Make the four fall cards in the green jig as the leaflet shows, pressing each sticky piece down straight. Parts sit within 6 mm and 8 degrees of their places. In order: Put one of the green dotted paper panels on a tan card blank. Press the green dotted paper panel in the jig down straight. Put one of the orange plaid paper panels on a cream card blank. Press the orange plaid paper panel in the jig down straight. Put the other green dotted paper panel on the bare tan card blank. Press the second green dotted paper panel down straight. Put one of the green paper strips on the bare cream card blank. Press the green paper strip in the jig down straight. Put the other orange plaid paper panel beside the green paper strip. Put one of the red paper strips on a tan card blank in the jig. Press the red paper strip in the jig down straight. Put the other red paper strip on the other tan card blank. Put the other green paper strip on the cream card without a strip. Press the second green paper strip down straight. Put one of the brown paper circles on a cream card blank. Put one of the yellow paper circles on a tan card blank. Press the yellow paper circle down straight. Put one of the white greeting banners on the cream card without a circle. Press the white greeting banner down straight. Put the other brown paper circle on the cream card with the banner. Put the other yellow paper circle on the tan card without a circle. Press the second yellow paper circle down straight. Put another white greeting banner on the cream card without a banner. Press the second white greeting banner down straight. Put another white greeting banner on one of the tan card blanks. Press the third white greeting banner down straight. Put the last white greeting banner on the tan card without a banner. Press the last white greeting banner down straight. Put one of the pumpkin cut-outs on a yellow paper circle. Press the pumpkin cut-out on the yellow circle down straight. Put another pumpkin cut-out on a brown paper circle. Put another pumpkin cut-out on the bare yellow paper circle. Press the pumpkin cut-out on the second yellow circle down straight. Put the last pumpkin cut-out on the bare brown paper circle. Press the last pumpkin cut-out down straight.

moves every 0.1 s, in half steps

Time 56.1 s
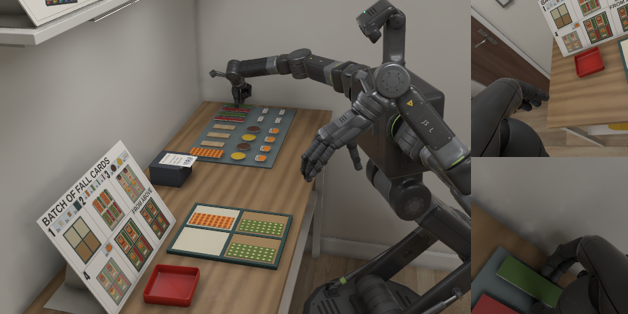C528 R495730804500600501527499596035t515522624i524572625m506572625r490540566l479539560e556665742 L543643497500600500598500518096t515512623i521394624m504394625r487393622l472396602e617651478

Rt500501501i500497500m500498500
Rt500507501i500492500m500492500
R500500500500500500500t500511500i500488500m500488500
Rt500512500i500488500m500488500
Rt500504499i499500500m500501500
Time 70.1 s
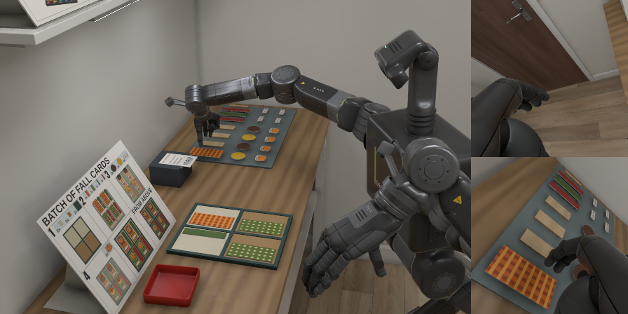C528 R463713684501600500527500596067t515506625i524587625m506588626r490541566l478539559e533650645 L534644412500600500599500516096t515512623i521394624m504394625r487393622l472396602e608650392

R499532571502500500500
R498518538
hold
hold
R500496498
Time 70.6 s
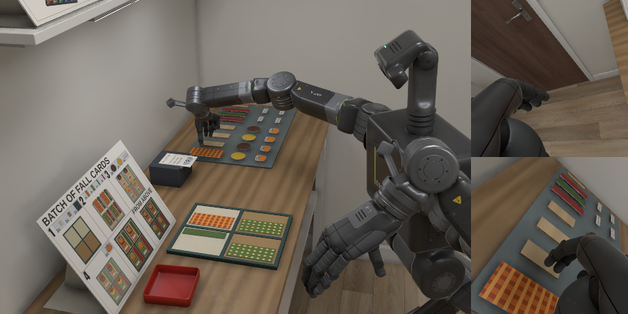C528 R462717691501600500526500596067t515506625i524588625m506588626r490541566l478539559e530654643 L534644412500600500599500516096t515512623i521394624m504394625r487393622l472396602e608650392

hold
R500508500
R500526498
R501544496500502500500
R502554498
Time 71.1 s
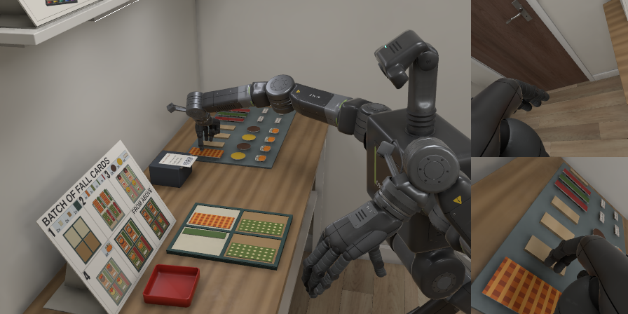C528 R462721691500600500527500596067t515506625i524588625m506588626r490541566l478539559e530656642 L534644412500600500599500516096t515512623i521394624m504394625r487393622l472396602e608650392

R502552498
R502542500
R500524498
hold
hold
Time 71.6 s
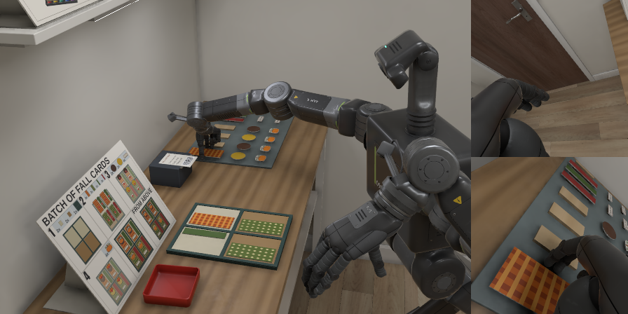C528 R462730690500600501528499596067t515506625i524587625m506588625r490541566l478539559e528661640 L534644412500600500599500516096t515512623i521394624m504394625r487393622l472396602e608650392

hold
Rt500505500i500494500m500494500
Rt500511500i500489500m500489500
Rt500511500i500488500m500488500
Rt500511500i500490500m500488500
Rt501501500i499499500m500501500
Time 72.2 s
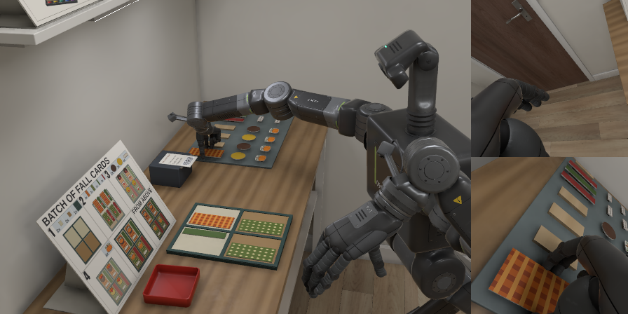C528 R463730691501600501527499596054t514511625i524580626m506581626r490541566l478539559e528661640 L534644412500600500599500516096t515512623i521394624m504394625r487393622l472396602e608650392

R500502498t501507499i499498499m500500499r500500499l501500499
Rt502511499i499496499m500498499r500500497l501500497
Rt502511499i499494499m500496499
Rt502512499i499492499m500494499r500500497
Rr500500497l501500498
